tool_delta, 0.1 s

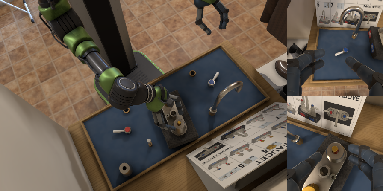R 21 783 273, 50 78 -37, -58 -2 -82, 49, tips 0 -33 145, 12 32 147, -12 33 147. L 188 703 600, 31 65 -70, -92 0 -40, 39, tips 0 28 145, 12 -27 147, -12 -27 147. Base. Camera 914, -10 90 43, 99 12 0

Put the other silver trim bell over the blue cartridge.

R501500497500500500501t500500500i500500500m500500500 L500500500500500500499t500500500i500500500m500500500 B500500500
